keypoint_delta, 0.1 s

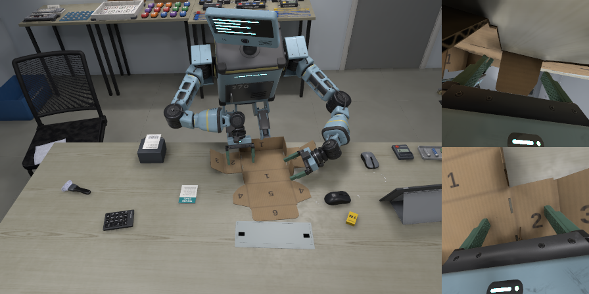R 26 1151 1193, 3 91 -42, -100 0 -8, 109. L 248 1135 1112, -89 44 -8, 9 0 -100, 110. Base. Camera 1169, -4 66 75, 100 6 0

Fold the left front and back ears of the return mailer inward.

R500517505502501498493498495 L500501499500500500500499500 B500500500
